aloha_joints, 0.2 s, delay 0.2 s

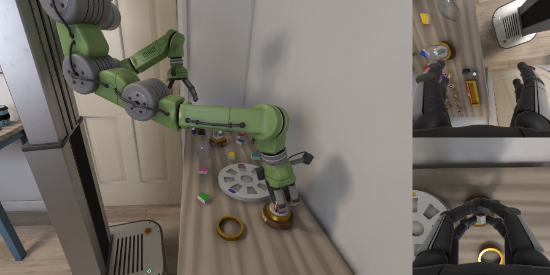R joints 33 1 58 34 161 89 -139, 556 -473 917, 32 -6 -95, -19 -98 0, 0, tips 18 -8 146, 18 5 146, -18 14 146, -18 -15 146. L joints -9 -54 91 83 121 156 104, 368 122 1062, 5 -13 -99, -93 37 -10, 126, tips 18 74 147, 18 -74 147, -18 -74 147, -18 74 147. Torso joints 816. Base. Camera 222 -845 1321, 25 87 -43, 96 -27 2
[-0.155, -0.938, 1.582, 1.451, 2.107, 2.719, 1.811, 1.00, 0.018, 0.074, 0.147, 0.018, -0.074, 0.147, -0.018, -0.074, 0.147, -0.018, 0.074, 0.147, 0.581, 0.016, 1.011, 0.590, 2.809, 1.559, -2.434, 0.00, 0.018, -0.008, 0.146, 0.018, 0.005, 0.146, -0.018, 0.014, 0.146, -0.018, -0.015, 0.146, 0.816, 0.000, 0.000, 0.000]

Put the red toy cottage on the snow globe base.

[-0.155, -0.937, 1.582, 1.451, 2.107, 2.719, 1.811, 1.00, 0.018, 0.074, 0.147, 0.018, -0.074, 0.147, -0.018, -0.074, 0.147, -0.018, 0.074, 0.147, 0.582, 0.021, 0.998, 0.587, 2.815, 1.545, -2.431, 0.00, 0.018, -0.005, 0.145, 0.018, 0.002, 0.144, -0.018, 0.009, 0.144, -0.018, -0.010, 0.145, 0.816, 0.000, 0.000, 0.000]
